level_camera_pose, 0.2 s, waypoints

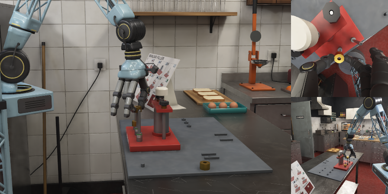R -32 313 1381, 7 100 1, -58 5 -81, 25, tips 0 -26 175, 30 98 175, 0 22 177, -30 98 175. Base. Camera 465, 0 20 98, 100 0 0
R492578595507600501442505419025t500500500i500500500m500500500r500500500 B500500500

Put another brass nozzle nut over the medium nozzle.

R492586595506600501441504419011t500512496i500501500m500482493r500501500
